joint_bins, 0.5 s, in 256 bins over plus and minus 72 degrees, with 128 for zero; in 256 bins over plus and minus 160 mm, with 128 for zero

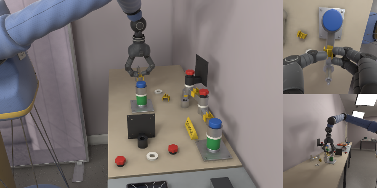R joints 118 17 -115 109 -66 20 6, 688 20 137, -1 0 -100, -99 10 1, 10, tips 0 -17 157, 15 15 159, -15 15 160. Torso joints 650. Base. Camera 447 -1353 712, 16 88 -44, 98 -19 -3

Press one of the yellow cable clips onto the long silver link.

126 128 126 128 131 126 128 0 128 128 128 128 128 128 128 128 128 128 128 128 128
